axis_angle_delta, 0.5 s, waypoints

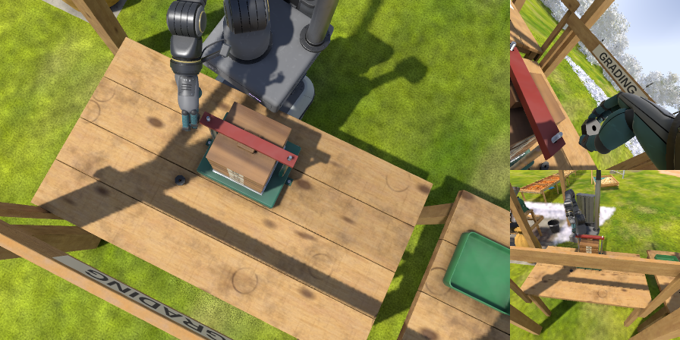R 370 76 390, 24 14 -96, 83 48 28, 26, tips 13 19 104, 18 57 106, 4 58 105. Base. Camera 501 324 1276, -13 -7 -99, -58 82 1

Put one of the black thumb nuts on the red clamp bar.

position: -2.5 1.8 -0.8; rotation: -0.48 0.75 0.44 17.3; gripper: 1.1; thumb: 0.0 0.8 -0.1; index: 0.0 -0.6 -0.2; middle: 0.0 -0.4 -0.1
base: 0.0 0.0 0.0
